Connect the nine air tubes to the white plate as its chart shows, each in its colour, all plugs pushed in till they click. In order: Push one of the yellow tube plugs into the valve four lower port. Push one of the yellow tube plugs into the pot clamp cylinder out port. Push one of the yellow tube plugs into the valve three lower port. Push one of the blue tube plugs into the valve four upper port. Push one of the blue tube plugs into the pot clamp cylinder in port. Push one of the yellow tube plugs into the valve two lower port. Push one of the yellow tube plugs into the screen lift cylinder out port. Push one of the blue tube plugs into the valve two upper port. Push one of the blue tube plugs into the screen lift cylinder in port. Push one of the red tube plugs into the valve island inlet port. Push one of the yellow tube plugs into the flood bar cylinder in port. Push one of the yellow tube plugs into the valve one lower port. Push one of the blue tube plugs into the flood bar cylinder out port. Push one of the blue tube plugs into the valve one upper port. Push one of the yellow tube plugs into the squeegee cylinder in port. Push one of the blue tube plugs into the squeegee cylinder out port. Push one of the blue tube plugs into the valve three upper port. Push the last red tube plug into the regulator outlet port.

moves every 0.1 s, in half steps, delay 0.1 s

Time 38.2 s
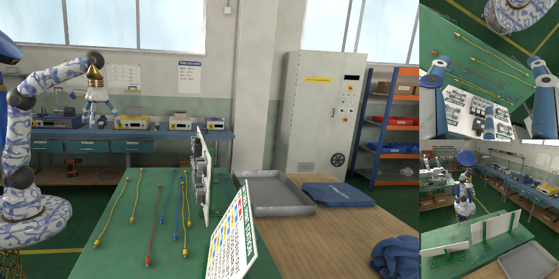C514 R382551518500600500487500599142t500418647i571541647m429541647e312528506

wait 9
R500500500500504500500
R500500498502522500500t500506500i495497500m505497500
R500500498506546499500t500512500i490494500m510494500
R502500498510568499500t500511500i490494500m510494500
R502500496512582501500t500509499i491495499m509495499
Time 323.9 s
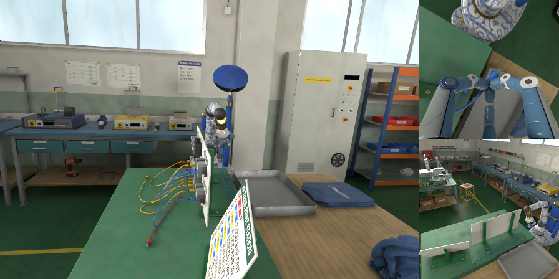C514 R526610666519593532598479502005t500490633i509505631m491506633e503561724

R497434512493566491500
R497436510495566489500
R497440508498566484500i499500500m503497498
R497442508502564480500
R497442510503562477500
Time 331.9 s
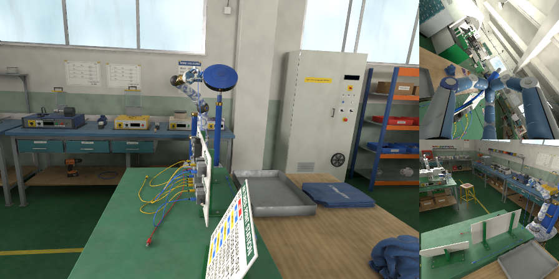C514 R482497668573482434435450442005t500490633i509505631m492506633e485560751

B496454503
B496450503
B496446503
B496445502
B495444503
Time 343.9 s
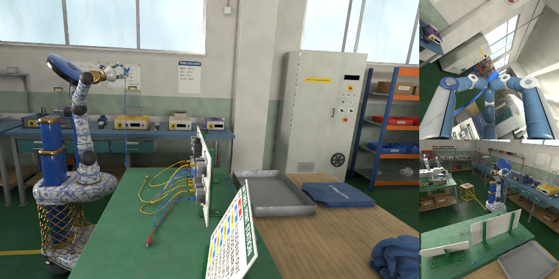C514 R367497665567482572557451434005t500490633i509505631m492506633e284560669

B501496507
B501496506
B500497506
B499497505
B500497505
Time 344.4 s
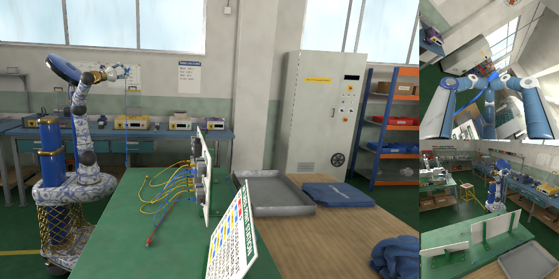C514 R367497665565482574558451436005t500490633i509505631m492506633e285560667

B500498504
B500498503
B500498503
hold
B500499502
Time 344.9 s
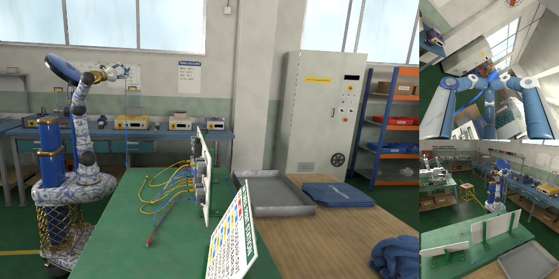C514 R367497665564482574559451436005t500490633i509505631m492506633e285560666

hold
hold
B500498504
B500495509
B500494510
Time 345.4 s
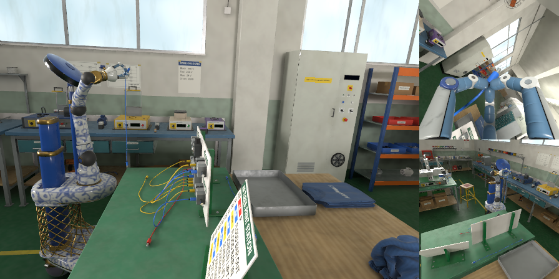C514 R367497666563482575560450437005t500490633i509505631m492506633e285560666

B500495505
B501491501
B503481500
B505469501
B506460501
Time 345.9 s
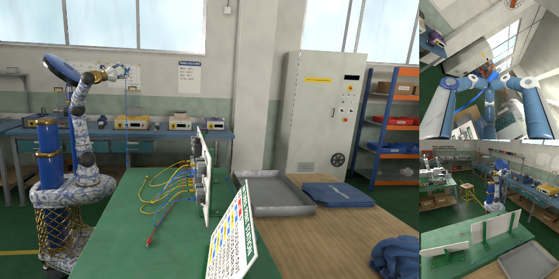C514 R369497660563482576561450438005t500490633i509505631m492506633e286560661

B506452500
B507446500
B508442501
B508442501
B508443501
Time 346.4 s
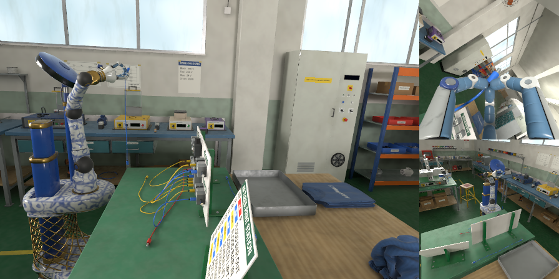C514 R377497634562482576561450438005t500490633i509505631m492506633e293560636

B507449500
B507455500
B505465500
B503475501
B502486500
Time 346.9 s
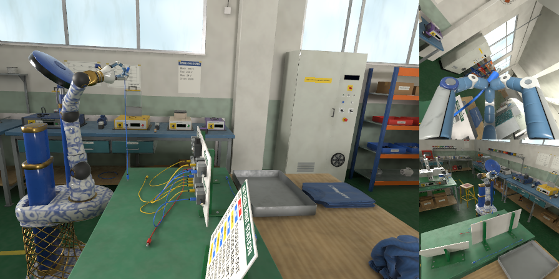C514 R384498610562482576561451438005t500490633i509505631m492506633e300560611

hold
hold
hold
hold
hold
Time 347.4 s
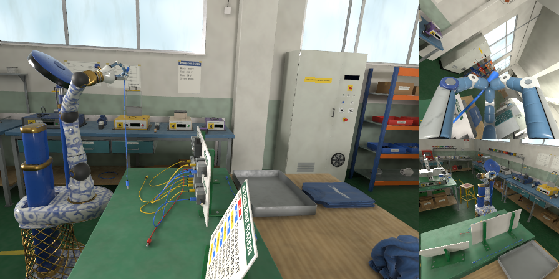C514 R384497608562482576561450438005t500490633i509505631m492506633e301560607

hold
hold
hold
hold
hold
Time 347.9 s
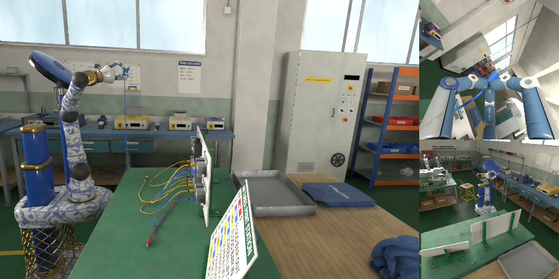C514 R384497609562482576561450438005t500490633i509505631m492506633e301560607

hold
hold
hold
hold
hold
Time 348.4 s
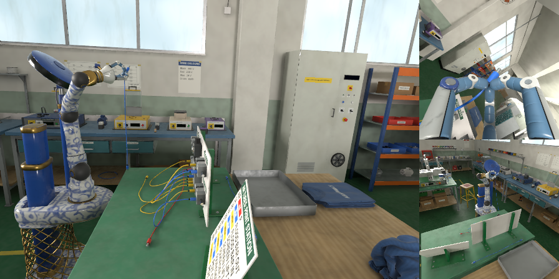C514 R384497609562482576561450438005t500490633i509505631m492506633e301560607

hold
hold
hold
hold
hold
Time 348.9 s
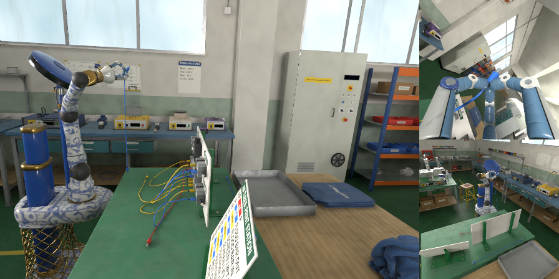C514 R384497609562482576561450438005t500490633i509505631m492506633e301560607

hold
hold
hold
hold
hold
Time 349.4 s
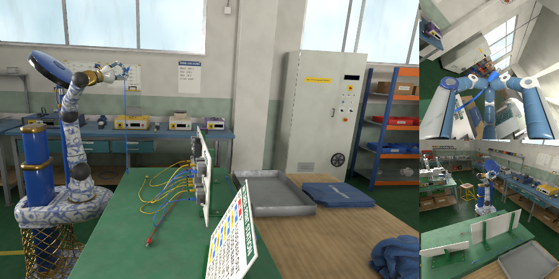C514 R384497609562482576561450438005t500490633i509505631m492506633e301560607

hold
hold
hold
hold
hold
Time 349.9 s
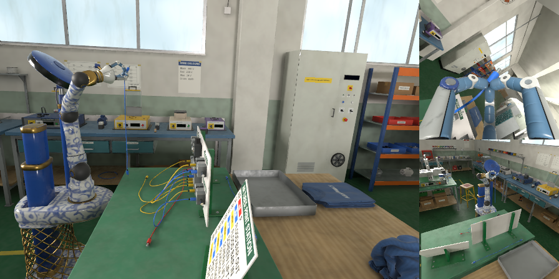C514 R384497609562482576561450438005t500490633i509505631m492506633e301560607

hold
hold
hold
hold
hold
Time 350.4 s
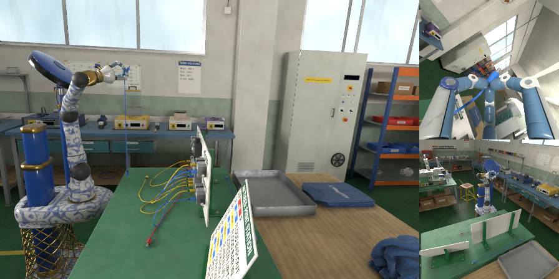C514 R384497609562482576561450438005t500490633i509505631m492506633e301560607

hold
hold
hold
hold
hold
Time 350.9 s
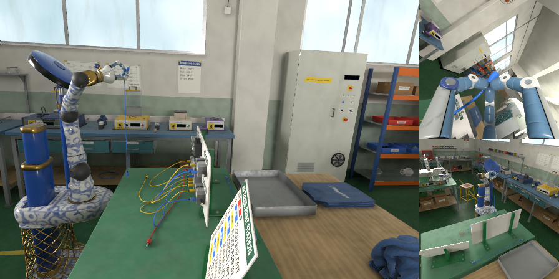C514 R384497609562482576561450438005t500490633i509505631m492506633e301560607

hold
hold
hold
hold
hold
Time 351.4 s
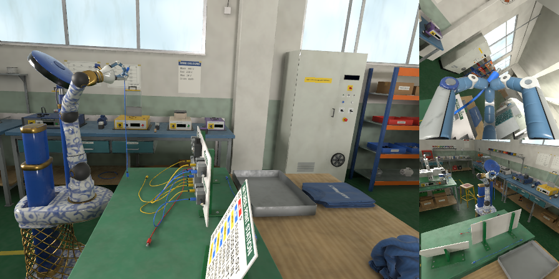C514 R384497609562482576561450438005t500490633i509505631m492506633e301560607

hold
hold
hold
hold
hold
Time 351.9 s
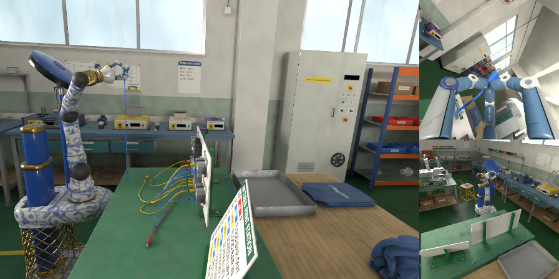C514 R384497609562482576561450438005t500490633i509505631m492506633e301560607

hold
hold
hold
hold
hold
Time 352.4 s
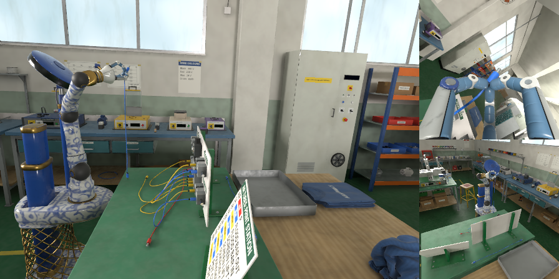C514 R384497609562482576561450438005t500490633i509505631m492506633e301560607

hold
hold
hold
hold
hold
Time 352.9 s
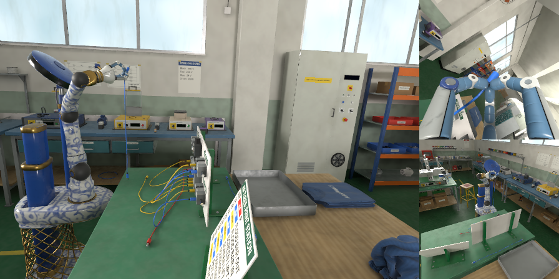C514 R384497609562482576561450438005t500490633i509505631m492506633e301560607

hold
hold
hold
hold
hold
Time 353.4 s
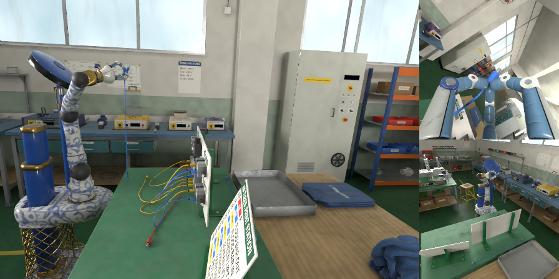C514 R384497609562482576561450438005t500490633i509505631m492506633e301560607

hold
hold
hold
hold
hold
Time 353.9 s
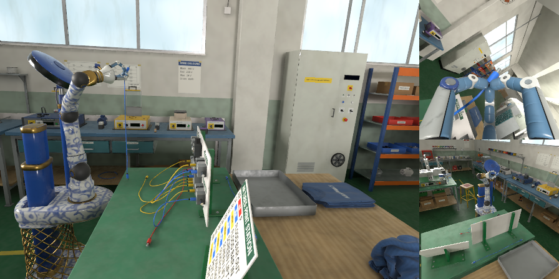C514 R384497609562482576561450438005t500490633i509505631m492506633e301560607

hold
hold
hold
hold
hold
R508500485496506504500
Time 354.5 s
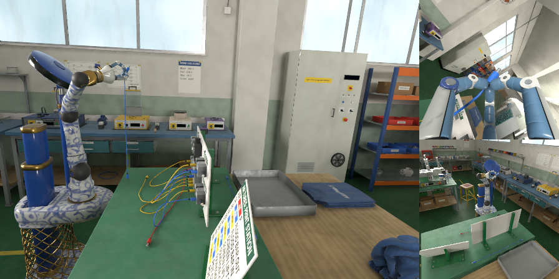C514 R384497609562482576561450438005t500490633i509505631m492506633e301560607

R517498470493512511500
R523498455490520515500
R526498449490524515500
R528496444489526513500
R530496444491528513500
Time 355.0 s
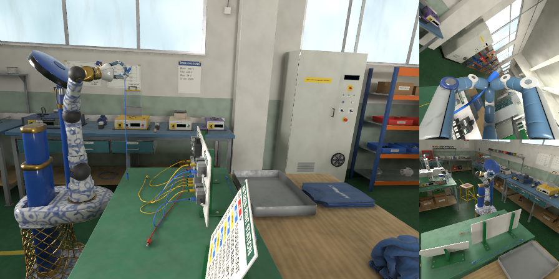C514 R389498600573493568557452434005t500490633i509505631m492506633e308559603

R530498444493530511500
R530498444495530509500
R530498444495530505500
R530498446496530502500
R528498446496532502500
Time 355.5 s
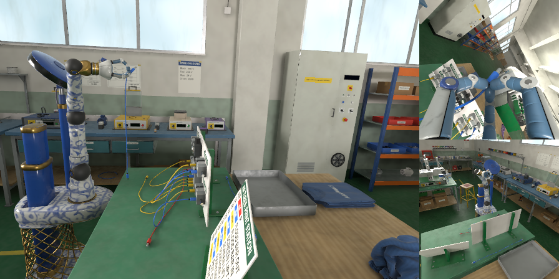C514 R397498584588505547543452424005t500490633i509505631m492506633e317560597

R528498442498532500500t500503498
R525498441498532498500i499499500m504497497
R525500439498532498500
R525500439500532498500
R525502437500534496500m504496497
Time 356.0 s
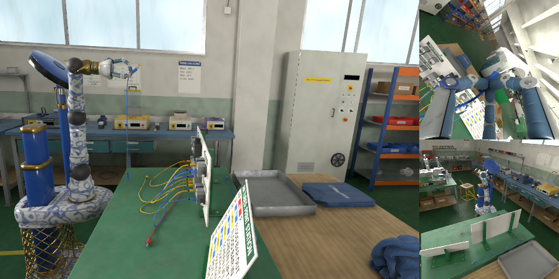C514 R405498568598506520521450416004t500490633i508505631m492506633e319560596

R523502435500532496500
R520500433498532496500
R520502429497532494500
R518504429499532492500
R516504426499532492500
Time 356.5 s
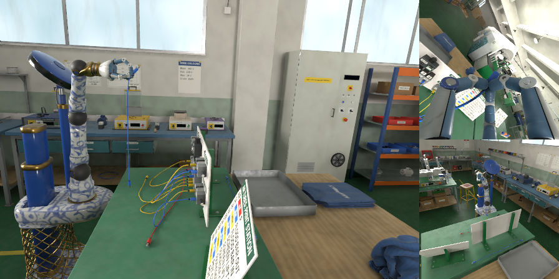C514 R411498549600503492494449414003t500490633i508504630m492506633e319560596

R515504424497532492500
R513504422497532492500
R511504422497530492500
R511506420495530491500
R511506418495530489500
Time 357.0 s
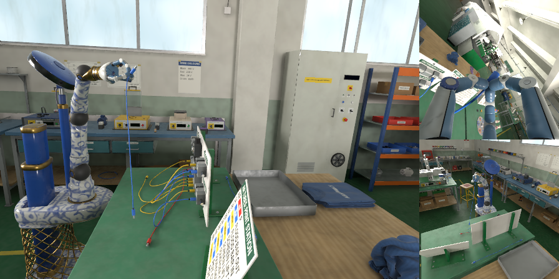C514 R415499528594496465468449420003t500490633i508504630m492506633e322560595

R511506420494528487500
R511506422492526485500
R510506432492524485500
R508504447494518487500
R504504469497510492500
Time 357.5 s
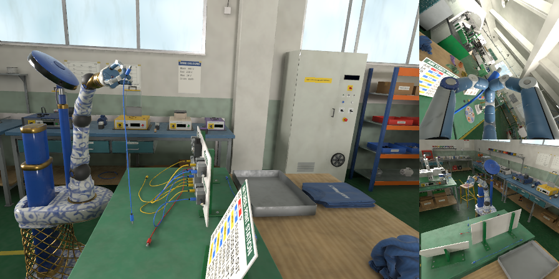C514 R417500507581483444444450434003t500490633i508504630m492506633e327562592

R501502488500504496500
Rm503497497
hold
hold
hold
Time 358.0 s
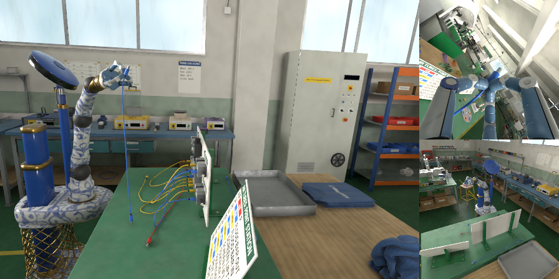C514 R418500503578479441439451437003t500490633i508504630m492506633e328562591

hold
hold
hold
hold
hold
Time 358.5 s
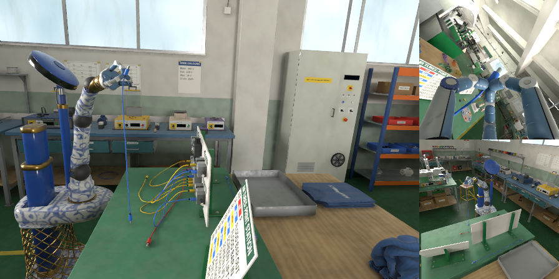C514 R418500503578479441439451437003t500490633i508504630m492506633e328562591

hold
hold
hold
hold
hold
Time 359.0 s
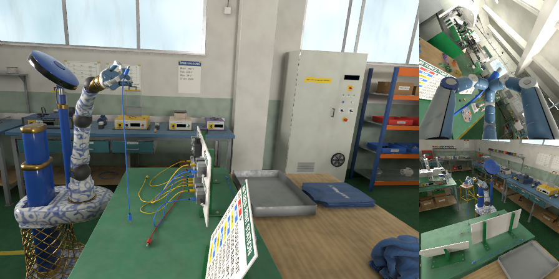C514 R418500503578479441439451437003t500490633i508504630m492506633e328562591

hold
hold
hold
hold
hold
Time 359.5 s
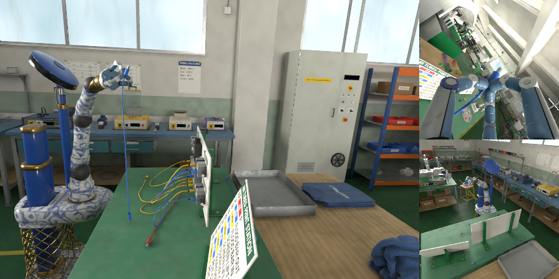C514 R418500503578479441439451437003t500490633i508504630m492506633e328562591

hold
hold
hold
hold
R509514525505496509500
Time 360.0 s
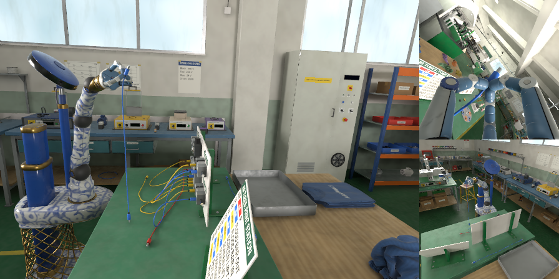C514 R418500503578479441439451437003t500490633i508504630m492506633e328562591

R518530552510492519500
R523542576515488526500
R528552583518484530500m503496497
R528556587520482532500t500503498m504496497
R529558589518482532500i499500500
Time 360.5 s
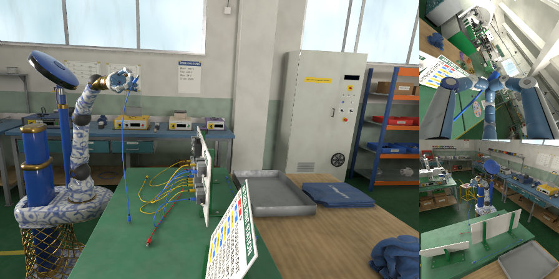C514 R422508515584495445451449430003t500490633i508504630m492506633e324560596

R530560587516484532500
R530564587516484532500
R530566583514484533500
R528568583514482533500
R527568579512484531500
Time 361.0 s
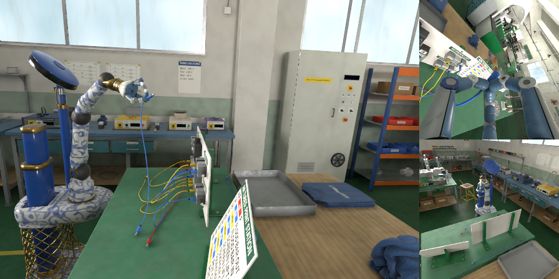C514 R430525539587527460477449417003t500490633i507504630m492506633e323560599

R524564572509486529500
R518548554509488521500
R515536539506490515500
R515544543506490517500
R521556556507488521500i501500500m503496497
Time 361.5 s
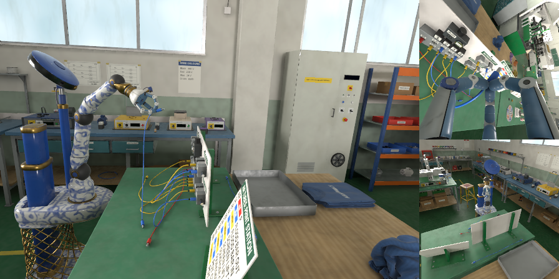C514 R436542558582551474500454411003t500490633i507504630m492506633e326560601

R524570568507486523500
R525582574509486523500
R523590574509484521500i499500500
R520596572506484517500t500504498m504496496
R518600568505486511500
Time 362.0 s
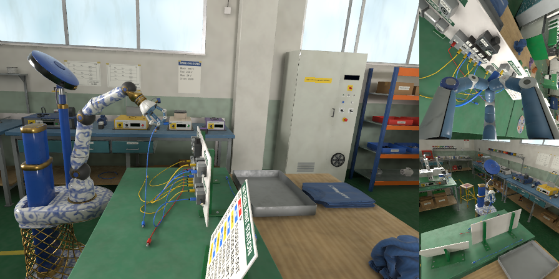C514 R442563576573567487520462410003t500490633i508504630m492506633e328561603

R516606569505488507500
R516610567502490504500
R513612563500492502500
R515614563500492502500
R517612562500490500500
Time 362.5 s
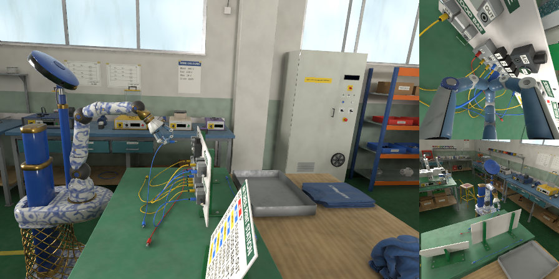C514 R446592594569572496531465412003t500491633i507504630m492507633e323560605

R519612562500490500500
R520610564500492500500
R525604561500492500500
R531594555502492500500
R539566538502494500500
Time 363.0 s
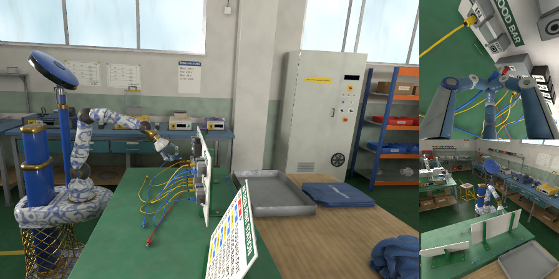C514 R452621611569572501538465414003t500491633i507504630m492507633e328561607

R541536521
R531516510500498498500
R519506504m504496497
R508502501t500503498i501500500m503496497
hold
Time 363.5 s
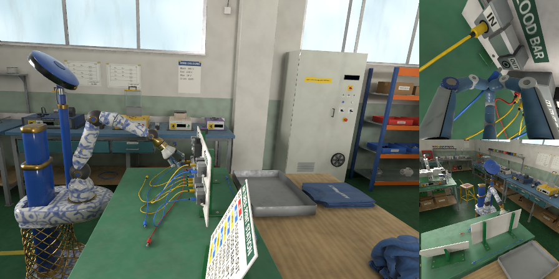C514 R460632618569572503540465415003t500491633i507504630m492507633e338564610

hold
hold
hold
R512496499498504504500
R522492497499506508500
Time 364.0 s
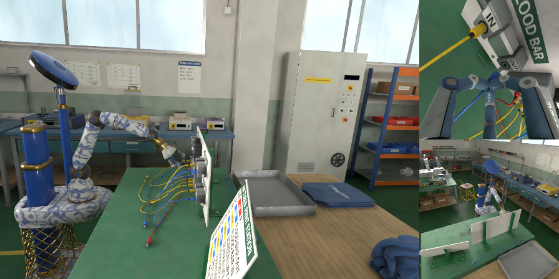C514 R461632618569572503540465415003t500491633i508504630m492507633e339564610

R524500497499504508500
R518504496
R514504498
R512500501
hold
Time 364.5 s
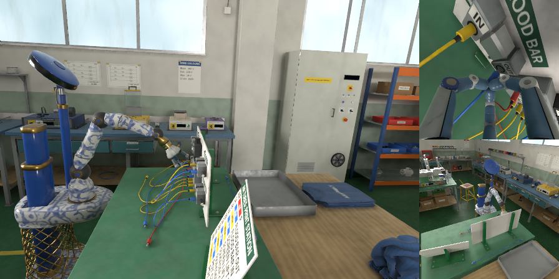C514 R465632617566575501540467414003t500491633i508504630m492507633e345566611

R504498502
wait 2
Ri500500501m504496497
Ri499500500
R504500502
R512502503
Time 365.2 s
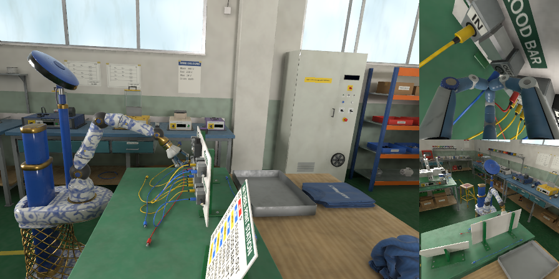C514 R466632617566575501540467414003t500491632i507504630m492507633e345566611

R520502502
R522502501
R522502501
R523504503
R516504502
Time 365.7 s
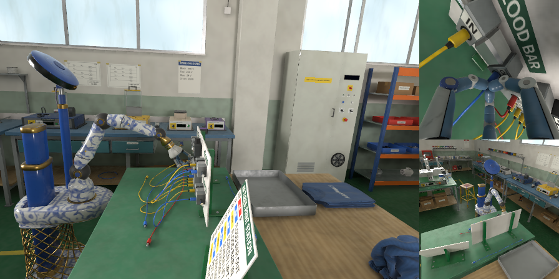C514 R469632618566575501540467415003t500490632i506504629m491506633e348568611

hold
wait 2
R506502499t500503499i502501501m505497497
R498502500t500497500i506503502m500500498
R494502499t500491501i510506503m494503499
R492500499t500489501i511506503m491504499
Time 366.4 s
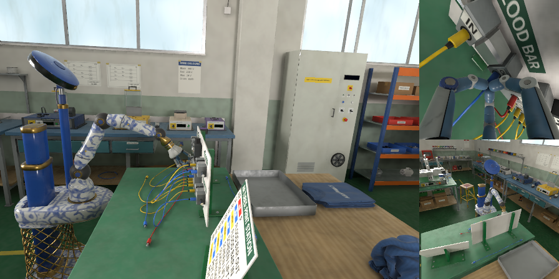C514 R468632617566575501540466414005t500489632i508505629m491506632e347567611

R492500499i510506503m491504501
R494500499i505503501
hold
hold
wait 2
R480480498500502500500i499500500
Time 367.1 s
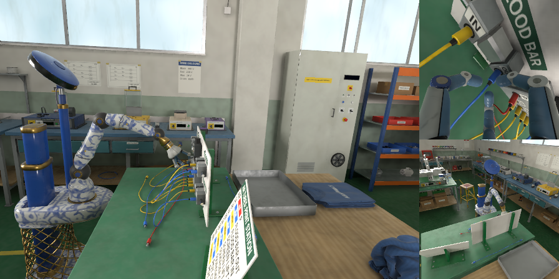C514 R467632617566575501540466414027t500479633i519511633m481510633e346567611

R461462490500506500500
R449458460500512502500
R451474425500516504500
R456494400500516504500
R463512388500516504500
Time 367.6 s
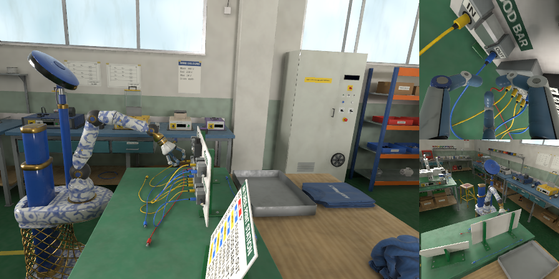C514 R458625609566575496533467412027t500479633i518511632m481510633e336563609

R469522387500518504500
R470522383500518502500
R470522383500516502500
R470524383500516502500
R472524384500518502500
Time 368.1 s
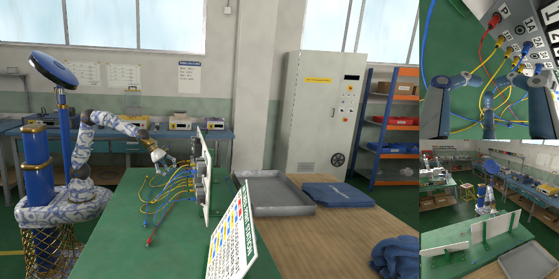C514 R449629578563577487520468407027t500479633i518511632m481510633e332562604

R473524386498518500500
R470524385498516500500
R470522385500516500500
R470522385500518500500
R470524385498518498500
